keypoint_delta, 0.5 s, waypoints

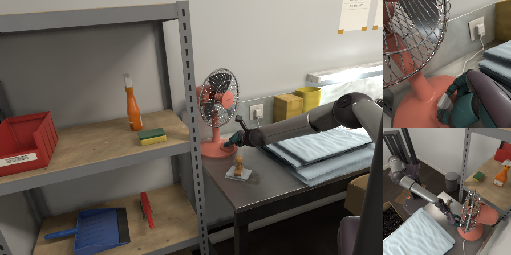R 126 530 1070, -71 59 39, 46 -4 89, 14, tips 15 26 124, 15 66 125, 7 44 72, -9 40 64, -21 39 57. Camera 1382, -3 38 93, 100 8 0

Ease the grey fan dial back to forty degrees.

R493501488518498538510499510t501512497i502487496m500500494r499501494l500501496
